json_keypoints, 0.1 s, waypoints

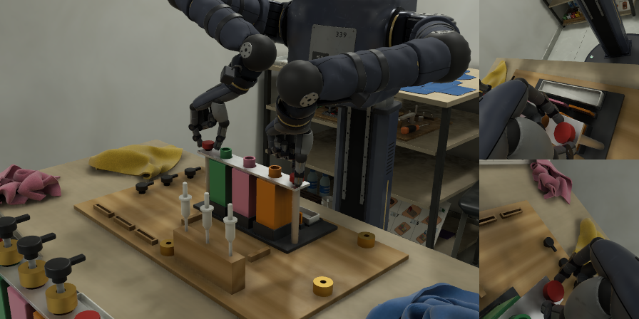R 523 -59 956, 0 0 -100, 23 -97 0, 14, tips 18 27 124, 15 67 126, 7 45 63, -10 43 56, -22 42 51. L 567 188 957, 0 0 -100, 77 64 0, 15, tips 16 -26 124, 15 -67 125, 7 -45 63, -10 -42 56, -22 -42 51. Base. Camera 1445 732 1371, -74 -57 -35, -61 79 0
{"right": {"points": [522.3, -59.4, 1076.5, 518.7, -42.6, 956.5, 526.6, -76.0, 956.5], "thumb": [17.6, 26.7, 124.4], "index": [14.8, 67.2, 126.0], "middle": [6.6, 44.7, 62.6], "ring": [-9.9, 43.1, 55.6], "little": [-21.9, 41.8, 50.5]}, "left": {"points": [566.4, 188.2, 1076.8, 579.9, 199.0, 956.8, 553.2, 176.9, 956.8], "thumb": [16.1, -26.3, 124.3], "index": [15.1, -67.3, 125.0], "middle": [6.6, -44.7, 63.2], "ring": [-9.9, -41.8, 56.2], "little": [-21.9, -41.8, 50.8]}, "base": [0.0, 0.0, 0.000]}

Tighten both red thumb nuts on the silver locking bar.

{"right": {"points": [523.4, -59.6, 1077.2, 511.7, -43.0, 957.2, 535.6, -75.6, 957.2], "thumb": [16.6, 21.7, 124.4], "index": [14.8, 72.2, 125.9], "middle": [6.6, 43.7, 67.6], "ring": [-9.9, 41.1, 59.6], "little": [-21.9, 39.8, 54.5]}, "left": {"points": [565.9, 189.0, 1077.0, 575.7, 206.4, 957.0, 556.6, 171.3, 957.0], "thumb": [16.1, -21.3, 124.3], "index": [15.1, -71.3, 125.0], "middle": [6.6, -43.7, 68.2], "ring": [-9.9, -41.8, 59.2], "little": [-21.9, -39.8, 54.8]}, "base": [0.0, 0.0, -0.001]}
